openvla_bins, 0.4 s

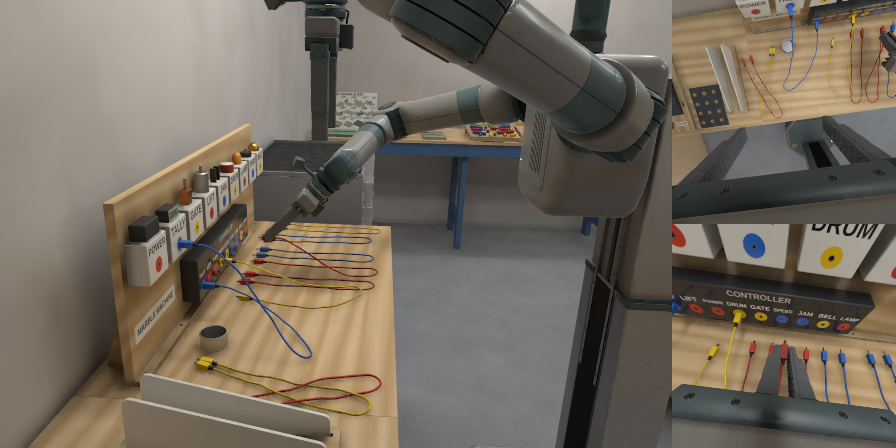R -171 26 1408, -71 64 29, 11 -31 95, 12. L -19 -161 886, -1 95 31, 8 -31 95, 128. Base. Camera 583, 1 -95 -31

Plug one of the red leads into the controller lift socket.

119 151 63 129 126 127 0 127 128 128 128 128 128 255 128 128 128
